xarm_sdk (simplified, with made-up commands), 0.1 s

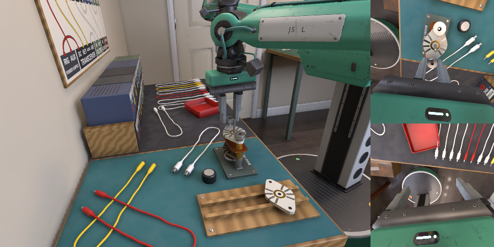R 444 -232 219, 0 0 -100, 0 -100 0, 110. L 654 82 116, 0 1 -100, 96 -28 -1, 23. Base. Camera 956 490 359, -35 -82 -46, -90 43 -7
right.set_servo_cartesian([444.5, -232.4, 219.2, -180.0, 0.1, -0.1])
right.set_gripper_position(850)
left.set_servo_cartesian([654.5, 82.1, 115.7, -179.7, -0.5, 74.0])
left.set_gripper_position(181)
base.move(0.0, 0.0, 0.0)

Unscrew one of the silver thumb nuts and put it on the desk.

right.set_servo_cartesian([444.2, -232.3, 219.4, -180.0, 0.2, -0.1])
left.set_servo_cartesian([654.1, 82.4, 115.8, -179.7, -0.5, 74.1])
left.set_gripper_position(111)
base.move(-0.2, 0.2, 0.0)
